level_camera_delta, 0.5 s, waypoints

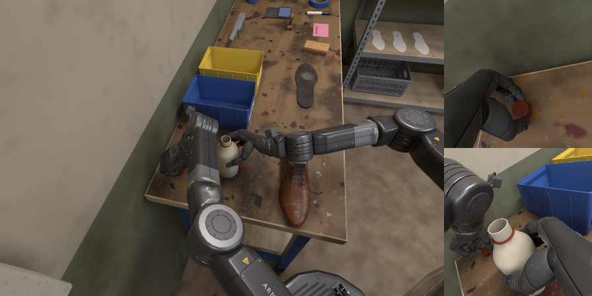R -23 630 427, -79 55 -27, -32 0 95, 57, tips 15 11 124, 21 82 125, 4 85 125, -12 84 122, -28 78 109. L -188 705 425, 0 100 0, 97 0 25, 25, tips 15 -27 124, 23 -66 125, 6 -66 125, -10 -43 56, -22 -42 51. Camera 721, -5 81 58, 100 6 0

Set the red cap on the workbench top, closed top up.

R500501500500500500506t500498500i500503500m500503500r500503500l500503500 L500500500500500500505t500503500i500497500m500497500r500500500l501500500
